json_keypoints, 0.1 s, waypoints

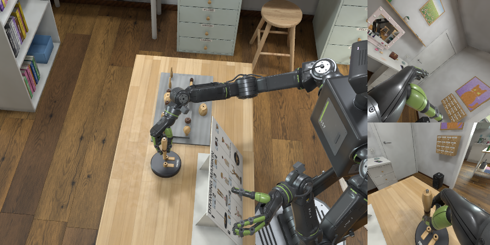R 683 -149 145, -7 57 -82, 98 17 3, 5, tips 15 33 124, 15 61 125, 7 45 63, -10 43 56, -22 42 51. L 555 305 486, 98 -22 2, -22 -97 -9, 96, tips 15 12 123, 21 -106 124, 4 -106 125, -13 -107 122, -28 -104 102. Base. Camera 839 824 1599, -14 -60 -79, -98 20 3
{"right": {"points": [691.0, -217.3, 242.6, 670.1, -150.8, 144.2, 695.0, -146.5, 145.0], "thumb": [14.9, 32.8, 124.2], "index": [15.4, 61.1, 125.4], "middle": [6.5, 45.0, 63.0], "ring": [-10.1, 43.4, 55.7], "little": [-22.2, 42.3, 50.8]}, "left": {"points": [438.1, 331.0, 483.1, 542.4, 248.2, 480.3, 567.7, 360.9, 491.1], "thumb": [15.0, 12.0, 123.1], "index": [21.1, -105.7, 124.2], "middle": [4.0, -106.2, 125.3], "ring": [-12.6, -106.9, 121.5], "little": [-28.1, -104.4, 102.2]}, "base": [0.0, 0.0, 0.000]}

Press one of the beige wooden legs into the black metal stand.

{"right": {"points": [690.7, -217.2, 213.8, 673.3, -150.1, 115.3, 693.0, -146.9, 116.1], "thumb": [15.9, 40.8, 122.2], "index": [16.4, 53.3, 123.2], "middle": [6.5, 45.0, 62.9], "ring": [-10.3, 43.7, 55.6], "little": [-21.8, 42.3, 50.7]}, "left": {"points": [438.4, 331.8, 482.7, 542.7, 249.0, 480.0, 568.0, 361.7, 490.7]}, "base": [0.0, 0.2, 0.000]}
